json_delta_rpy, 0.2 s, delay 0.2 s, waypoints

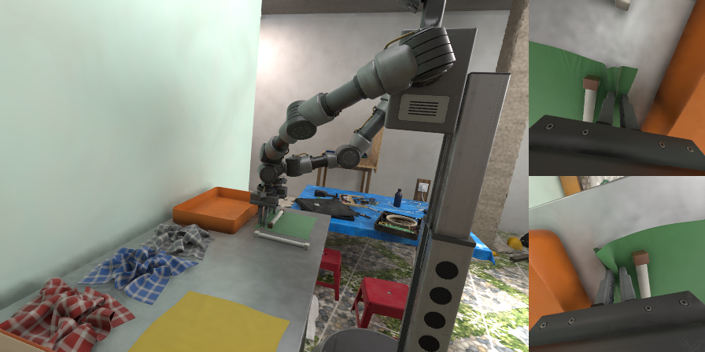R 548 -106 13, 1 0 -100, -100 -6 -1, 11. L 538 40 13, 1 0 -100, 100 6 1, 11. Base. Camera 143 1082 452, 35 -91 -21, -92 -38 8

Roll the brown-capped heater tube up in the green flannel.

{"right": {"position": {"x": -4.9, "y": -0.8, "z": -3.2}, "rotation": {"roll": -0.2, "pitch": 0.3, "yaw": 0.0}, "grip": 0.07}, "left": {"position": {"x": -5.1, "y": 0.2, "z": -2.4}, "rotation": {"roll": -0.1, "pitch": 0.0, "yaw": 0.2}, "grip": 0.06}}
